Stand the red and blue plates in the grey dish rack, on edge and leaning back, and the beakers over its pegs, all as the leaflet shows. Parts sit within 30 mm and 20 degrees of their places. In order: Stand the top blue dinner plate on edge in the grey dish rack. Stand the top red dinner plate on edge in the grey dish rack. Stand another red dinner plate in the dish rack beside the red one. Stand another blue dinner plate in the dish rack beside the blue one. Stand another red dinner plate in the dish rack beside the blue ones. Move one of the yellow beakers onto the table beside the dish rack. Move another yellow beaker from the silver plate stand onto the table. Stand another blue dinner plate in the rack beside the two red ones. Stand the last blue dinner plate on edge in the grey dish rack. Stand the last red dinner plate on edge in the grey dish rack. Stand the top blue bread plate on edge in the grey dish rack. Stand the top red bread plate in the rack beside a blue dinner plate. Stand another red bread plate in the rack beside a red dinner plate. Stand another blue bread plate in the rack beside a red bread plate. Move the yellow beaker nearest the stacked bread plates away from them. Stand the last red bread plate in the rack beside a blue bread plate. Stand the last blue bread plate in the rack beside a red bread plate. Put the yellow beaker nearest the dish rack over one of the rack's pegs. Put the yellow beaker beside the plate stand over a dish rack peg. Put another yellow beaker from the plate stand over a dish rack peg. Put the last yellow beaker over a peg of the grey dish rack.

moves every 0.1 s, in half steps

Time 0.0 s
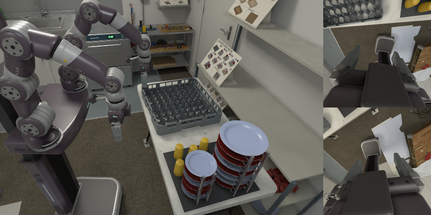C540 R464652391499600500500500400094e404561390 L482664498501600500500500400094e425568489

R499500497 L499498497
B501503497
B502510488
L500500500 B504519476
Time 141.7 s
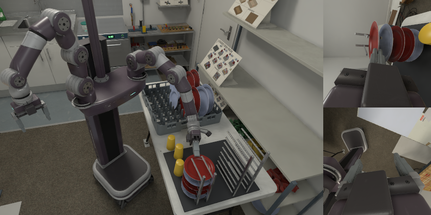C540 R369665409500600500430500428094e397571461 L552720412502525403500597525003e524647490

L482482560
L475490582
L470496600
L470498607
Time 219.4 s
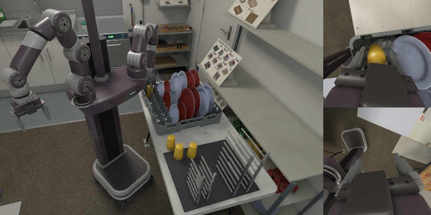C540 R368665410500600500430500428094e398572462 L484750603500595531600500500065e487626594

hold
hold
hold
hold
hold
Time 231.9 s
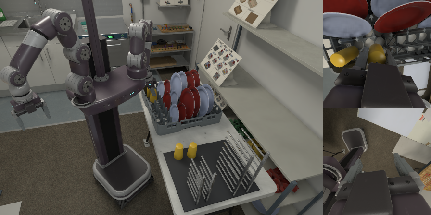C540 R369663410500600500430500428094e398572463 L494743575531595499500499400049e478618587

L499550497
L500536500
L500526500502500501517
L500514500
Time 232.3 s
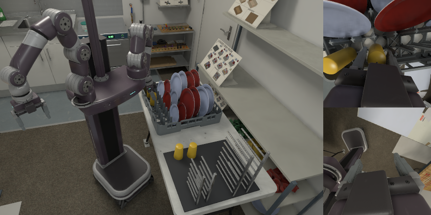C540 R369664410500600500430500428094e398572463 L494750575531595500500500400066e479627589

hold
hold
hold
hold
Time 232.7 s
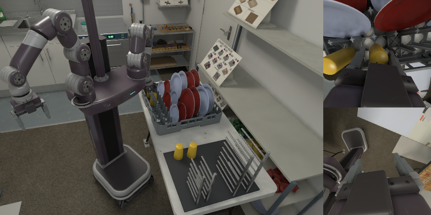C540 R369664410500600500430500428094e398572463 L494750575531595500500500400066e479628589

L500494500
L494474498
L487450498
L494432494503506499500
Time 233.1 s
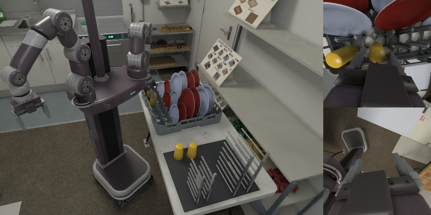C540 R369664410500600500430500428094e398572463 L492744575531595500500500400066e477622588

L512424489506516499500
L540432483509526497500
L563444477513532492500
L574456475513534484500
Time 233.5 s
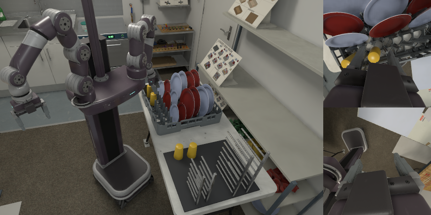C540 R369664410500600500430500428094e398572463 L501730571534594502481509402066e483608579

L577462474510534481500
L577468474509534479500
L579468475508534477500
L583468473508534477500
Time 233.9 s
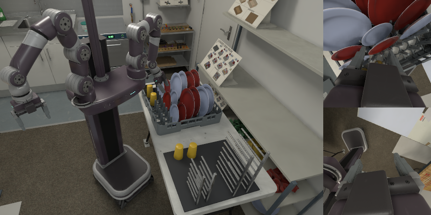C540 R369664410500600500430500428094e398572463 L517723566547588499461520410066e491604571

L583468473505534477503
L585466470505536477500
L584464467504536479500
L585462463504536479500
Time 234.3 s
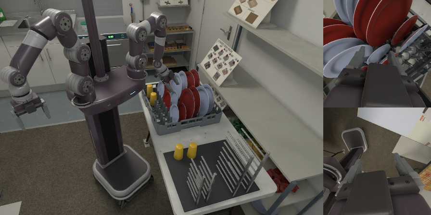C540 R369664410500600500430500428094e398572463 L535716560558581489443530423069e498601565

L584462457503536481500
L579466449501538484500
L575468442501540488500
L567476432501540491500
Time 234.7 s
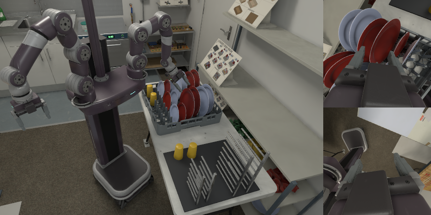C540 R369664410500600500430500428094e398572463 L551710549560576475428538441069e504598559

L555484421501540496500
L540494414501540498500
L529504409501542503503
L518512404499542504500
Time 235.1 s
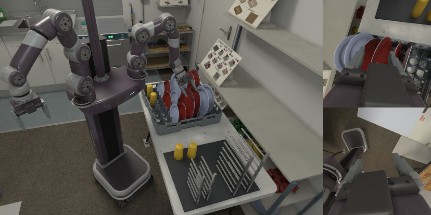C540 R369664410500600500430500428094e398572463 L559709531550576460414538465069e511598551

L509516400500540507500
L500520399502540508500
L495520398503540509500
L488522399504538512500
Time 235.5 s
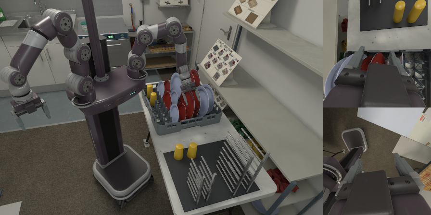C540 R369664410500600500430500428094e398572463 L559713513535580450406533488072e519601540

L484522398504538512500
L479524395507538512500
L476524395508538510500
L470524394509538511500
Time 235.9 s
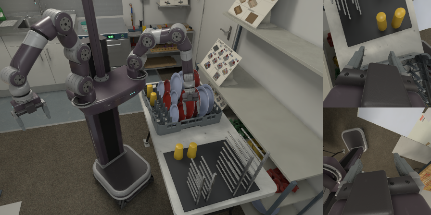C540 R369664410500600500430500428094e398572463 L555719489512585448405524518072e525604526

L466524396511538509500
L463526396512538511500
L461528400513538509500
L459532406514536507500
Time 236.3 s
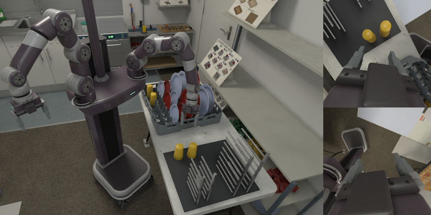C540 R369664410500600500430500428094e398572463 L547725467492590457412514545072e526609508

L458536412516536506500
L457544421517534507500
L459548432518532505500
L467548452516526501500
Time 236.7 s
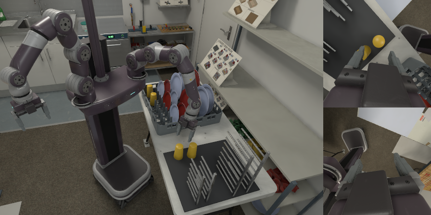C540 R369664409500600500430500428094e398572463 L539733453481594470423504564072e524618491

L475542469512520501500
L486526486507512500500
hold
hold
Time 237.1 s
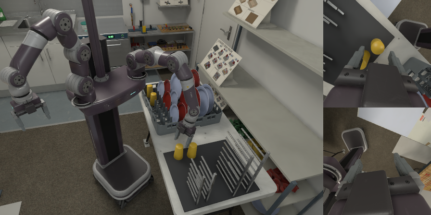C540 R369664409500600500430500428094e398572463 L536739449478595479430500571072e523624485

hold
hold
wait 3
R498498503 L498498503
hold
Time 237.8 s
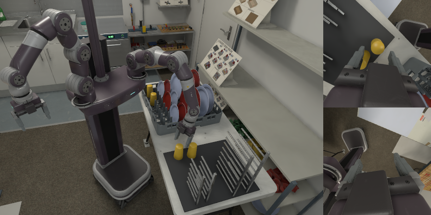C540 R369664409500600500430500428094e398572463 L536739449478595478429500571072e523624485

L498498503
hold
hold
L491524499
L486548496
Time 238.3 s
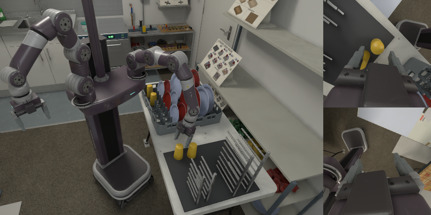C540 R369664410500600500430500428094e398572463 L535741449478595478429500571072e523625485

L484556494
L488548492
L490536493
L492528494
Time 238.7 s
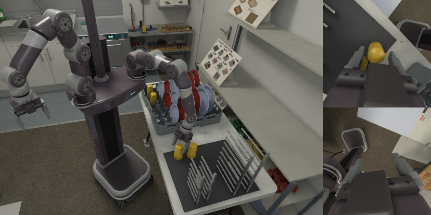C540 R369664409500600500430500428094e398572463 L533752447478595479429499571072e523634482

L496516499
hold
hold
L500498500498498499460
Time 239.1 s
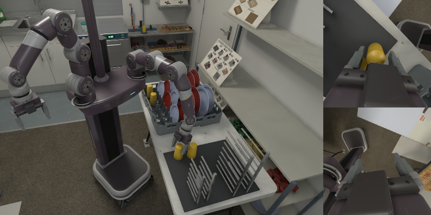C540 R369664410500600500430500428094e398572463 L532754447478595478429500571072e523636481

L500498500500500500460
L499498502500500500460
L499498502500500500490
L499498502500500500490
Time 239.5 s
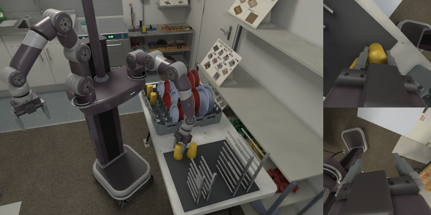C540 R369664409500600500430500428094e398572463 L532754447478595478429500571048e523636481

L499498502500500500490
hold
hold
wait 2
L499484502
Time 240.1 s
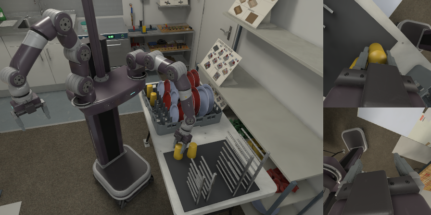C540 R369664409500600500430500428094e398572463 L532754447478595478429500571048e523636481

L499468502
L499456502
L498450503
L498442503
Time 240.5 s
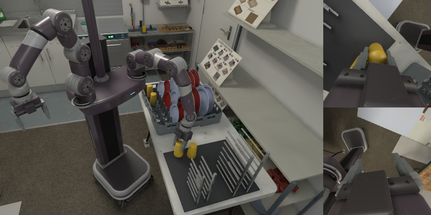C540 R369664410500600500430500428094e398572463 L532747447479595478429500570048e522629482

L499436502
L499426502
L499414504499502502500
L498402511497504501500
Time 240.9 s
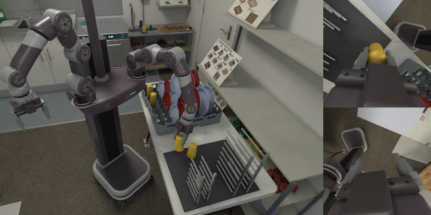C540 R369664409500600500430500428094e398572463 L532731447479595478429501571048e519616485

L495400523496506499500
L488414550494510501500
L483436580496512502500
L479462601499514502500
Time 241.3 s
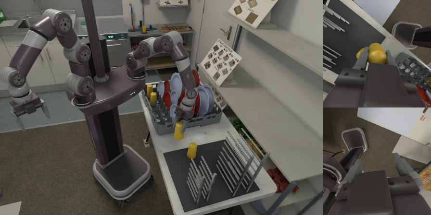C540 R369664409500600500430500428094e398572463 L530713456478594475433504575048e515600495

L475482610502514501500
L471496613503514502500
L469502612503512502500
L468508613503512502500
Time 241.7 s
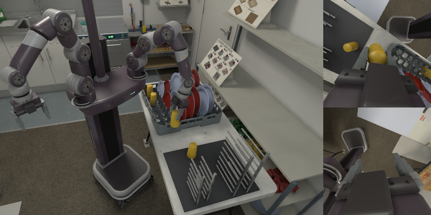C540 R369664410500600500430500428094e398572463 L525711478475594477440503580048e515594507

L466508612503512502500
L463510610503512499500
L460510608503512499500
L458510607503512499500
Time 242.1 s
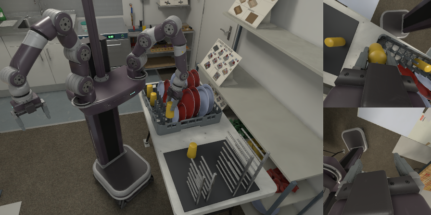C540 R369664410500600500430500428094e398572463 L518713501473594480447503585048e516592519

L456512605503512499500
L452516605502512497500
L448520600502512497500
L447532594504512498500
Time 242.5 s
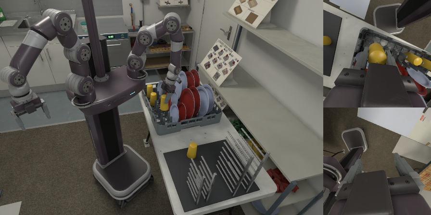C540 R369664410500600500430500428094e398572463 L509716522473595482454504589048e516592533

L452542583507512500500
L464550562506512502500
L479550539506510502500
L491534518
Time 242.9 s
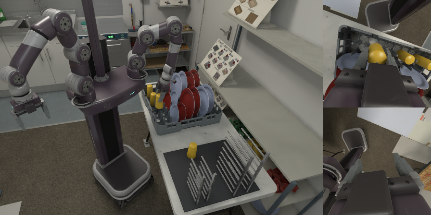C540 R369663410500600500430500428094e398572463 L501726535472595486461502592048e521601544

hold
L497500501
hold
hold
